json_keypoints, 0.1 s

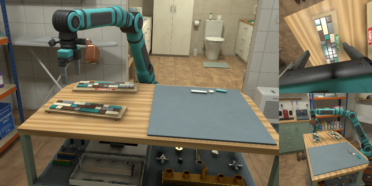R 708 -547 161, 0 1 -100, -90 44 1, 110. Camera 1755 -537 492, -90 25 -37, 26 97 2
{"arm": {"points": [708.5, -547.9, 281.5, 766.4, -575.9, 161.1, 649.7, -518.6, 161.9]}}

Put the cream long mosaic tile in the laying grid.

{"done": true}
